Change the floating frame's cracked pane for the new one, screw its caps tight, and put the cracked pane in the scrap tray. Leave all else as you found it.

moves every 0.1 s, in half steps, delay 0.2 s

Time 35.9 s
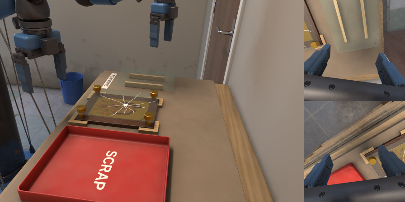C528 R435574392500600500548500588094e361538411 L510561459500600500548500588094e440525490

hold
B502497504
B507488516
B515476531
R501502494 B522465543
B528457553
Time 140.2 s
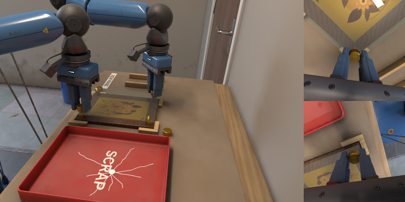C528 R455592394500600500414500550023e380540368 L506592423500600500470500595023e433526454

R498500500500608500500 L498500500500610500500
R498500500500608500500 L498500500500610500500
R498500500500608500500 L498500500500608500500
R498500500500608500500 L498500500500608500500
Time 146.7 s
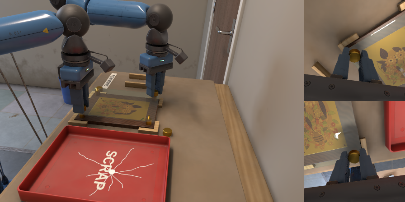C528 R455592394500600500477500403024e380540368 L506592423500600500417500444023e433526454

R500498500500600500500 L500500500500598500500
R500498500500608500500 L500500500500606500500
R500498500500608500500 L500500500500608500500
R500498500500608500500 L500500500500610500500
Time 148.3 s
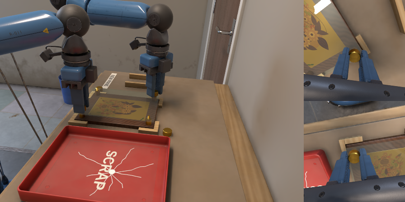C528 R455592394500600500530500595024e380540368 L506592423500600500587500549023e433526454

R500498500502608500500 L500500500500608500500
R500498500500608500500 L500500500500608500500
R500498502500608500500 L500500502500608500500
R500498502500608500500 L500500502500608500500
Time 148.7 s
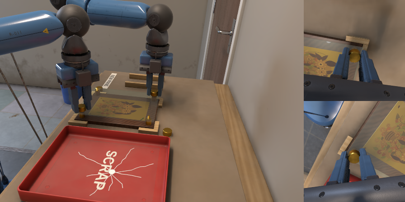C528 R455592394500600500591500542024e380540368 L506592423500600500595500469023e433526454

R500498502500610500500 L500500500500608500500
R500498502500608500500 L500500500500608500500
R500498502500602500510 L500500500500602500510
R500498502500570500508 L500500500500570500509
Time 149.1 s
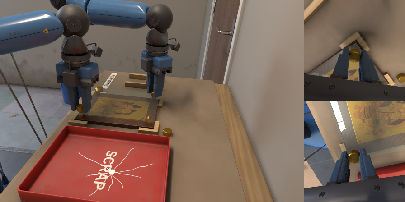C528 R455592394500600500592500460024e380540368 L506592423500600500541500409023e433526454

R500498502500534500500 L500500500500534500500
R500498500500512500500 L500500500500512500500
hold
L500498500
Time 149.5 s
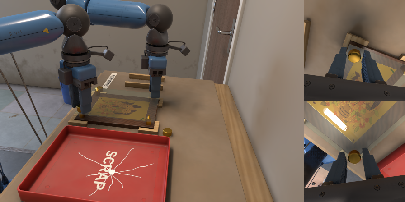C528 R456592394500600500573500432032e380540368 L506592423500600500508500400032e433526454

R500500500500500500500 L500498500500500500500
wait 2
R498498500500472500500 L500500500500474500500
R498498500500442500500 L500500500500442500500
R500500500500418500500 L500498500500418500500
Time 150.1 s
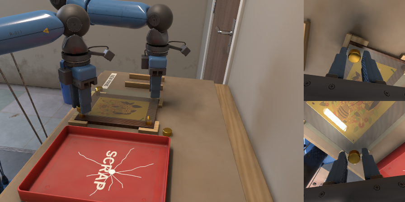C528 R455592394500600500579500438032e380540368 L506592423500600500515500401032e433526454

R500500500500402500500 L498498500500402500500
R500500500500394500500 L498500500500394500500
R500500500500392500500 L500500500500392500500
R500500500500392500500 L500500500500392500500
